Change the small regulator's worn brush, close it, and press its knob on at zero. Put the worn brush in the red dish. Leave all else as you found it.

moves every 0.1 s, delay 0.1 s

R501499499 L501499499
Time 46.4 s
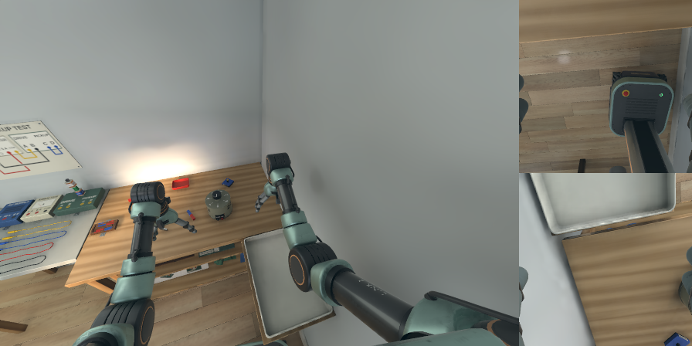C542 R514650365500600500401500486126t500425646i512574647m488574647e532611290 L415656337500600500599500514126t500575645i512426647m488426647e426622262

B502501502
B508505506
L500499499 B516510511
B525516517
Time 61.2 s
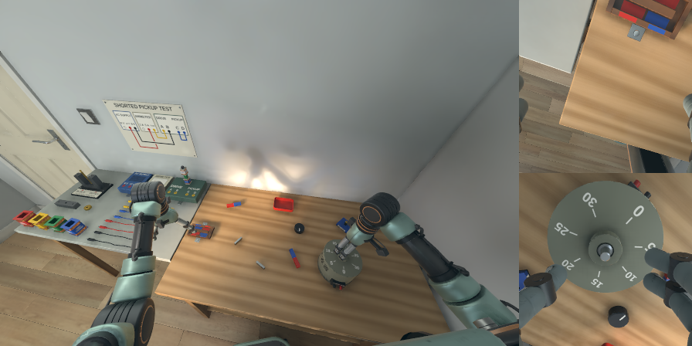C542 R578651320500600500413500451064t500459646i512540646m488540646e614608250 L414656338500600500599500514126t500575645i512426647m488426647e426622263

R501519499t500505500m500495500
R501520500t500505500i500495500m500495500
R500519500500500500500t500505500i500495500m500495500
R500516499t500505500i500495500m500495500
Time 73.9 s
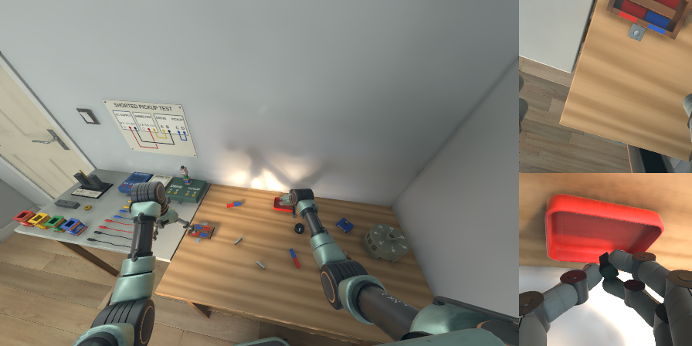C542 R533679395486581557402494483001t500489644i512511646m488504646e552621283 L415656337500600500599500514126t500575645i512426647m488426647e426622262

hold
hold
R502507500501500500500
R504515502
R503518504501500500500
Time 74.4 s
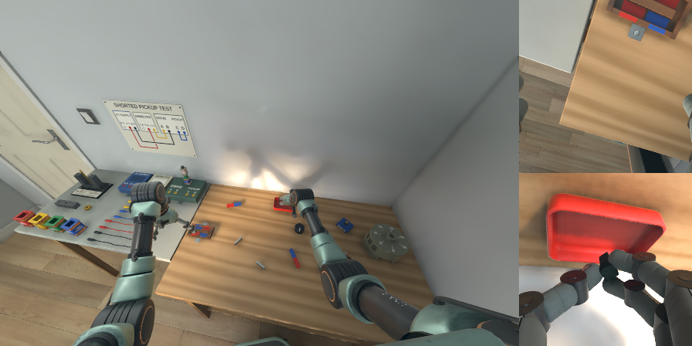C542 R534681396486581557402494483001t500489644i512511646m488504646e553620284 L415656337500600500599500514126t500575645i512426647m488426647e426622262

R501514505i500491496m500499500
R500508503
hold
hold
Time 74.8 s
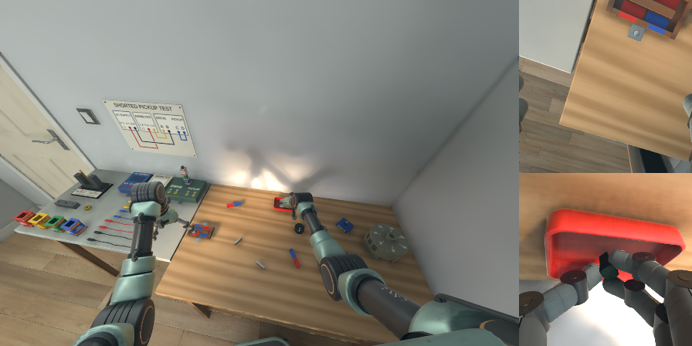C542 R534686397486580558402494483001t500489644i512511646m488505646e552618287 L415656337500600500599500514126t500575645i512426647m488426647e426622262

R500498498
hold
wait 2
R499498498
R499498498
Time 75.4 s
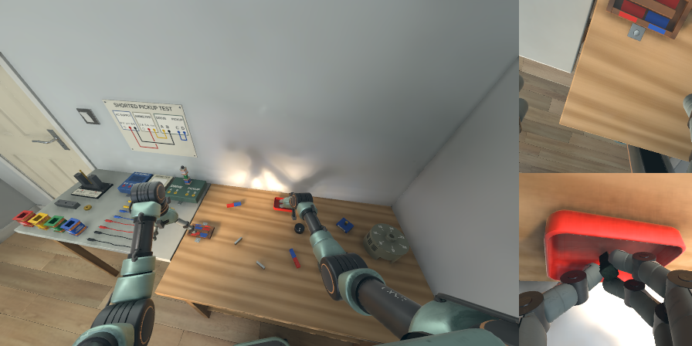C542 R534686397486580558402494483001t500489644i512511646m488505646e552618287 L415656337500600500599500514126t500575645i512426647m488426647e426622262

hold
hold
hold
Rt500503499i500495498m500499500
R500498499t500501500i500499500m500499500
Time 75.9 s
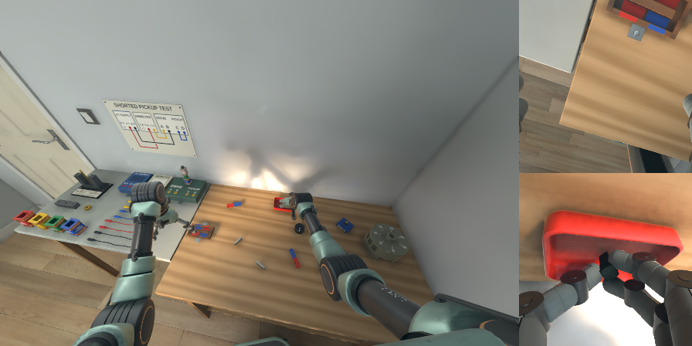C542 R534686397486580558402494483002t500489645i512511646m488505646e552619287 L415656337500600500599500514126t500575645i512426647m488426647e426622262

R500497499t500498500i500501500m500502500
Rt500497500i500503500m500503500
Rt500496500i500504500m500505500
R501496499t500492500i500508500m500513500
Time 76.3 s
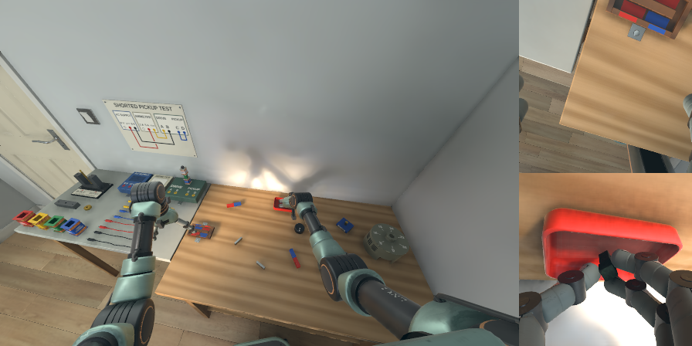C542 R534686397486580558402494483007t500486645i512514646m488507646e552619287 L415656337500600500599500514126t500575645i512426647m488426647e426622262

R501484499t500485500i500514500m500520500
R502472498t500488500
R512465494497502500500i500508500
R525467489494504500500
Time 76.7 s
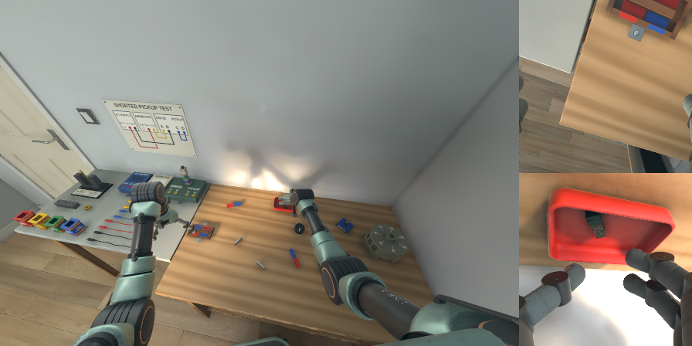C542 R536677396486581557401494484036t500473645i512526647m488525646e554620284 L415656337500600500599500514126t500575645i512426647m488426647e426622262

R539475484490506501500
R549484481488507501500
R553492480487507501500
R554498479487507501500
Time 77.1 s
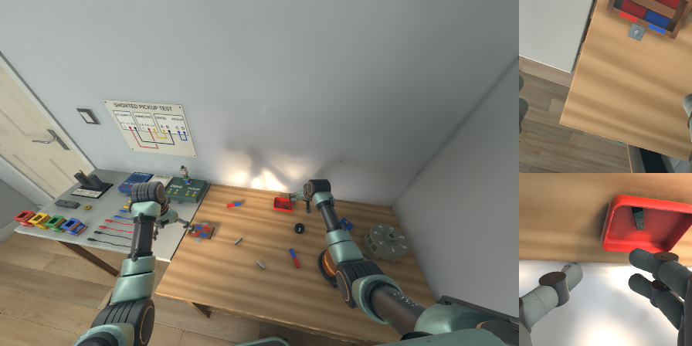C542 R554670389490589545401492494038t500472645i512527647m488527646e565620283 L415656337500600500599500514126t500575645i512426647m488426647e426622262

R555502479486507501500
R553503479487508501500
R552503480487508501500
R553505479487508501500
